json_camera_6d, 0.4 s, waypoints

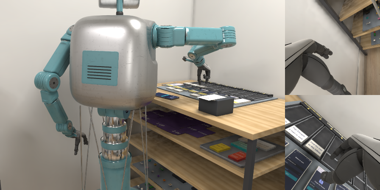R 385 -83 1697, -1 96 30, 83 -16 53, 24, tips 15 20 124, 15 74 125, 6 43 74. L -366 315 1600, 4 94 35, -33 34 -88, 96, tips 15 12 123, 21 -106 124, 4 -106 125. Base. Camera 1200, 1 -97 -22
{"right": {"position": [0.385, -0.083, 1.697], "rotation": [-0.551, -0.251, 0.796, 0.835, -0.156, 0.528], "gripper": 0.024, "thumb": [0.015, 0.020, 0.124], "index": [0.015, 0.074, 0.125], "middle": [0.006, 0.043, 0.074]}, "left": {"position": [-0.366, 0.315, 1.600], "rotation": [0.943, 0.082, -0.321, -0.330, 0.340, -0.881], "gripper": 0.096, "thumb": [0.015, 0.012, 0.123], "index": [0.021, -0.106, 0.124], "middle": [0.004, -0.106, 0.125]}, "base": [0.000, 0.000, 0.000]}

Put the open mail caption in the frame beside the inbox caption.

{"right": {"position": [0.363, -0.047, 1.548], "rotation": [-0.511, -0.541, 0.668, 0.835, -0.128, 0.534], "gripper": 0.025, "thumb": [0.015, 0.019, 0.124], "index": [0.015, 0.074, 0.125], "middle": [0.006, 0.043, 0.075]}, "left": {"position": [-0.366, 0.315, 1.600], "rotation": [0.943, 0.083, -0.321, -0.330, 0.339, -0.881], "gripper": 0.096, "thumb": [0.015, 0.012, 0.123], "index": [0.021, -0.106, 0.124], "middle": [0.004, -0.106, 0.125]}, "base": [0.000, 0.000, 0.000]}
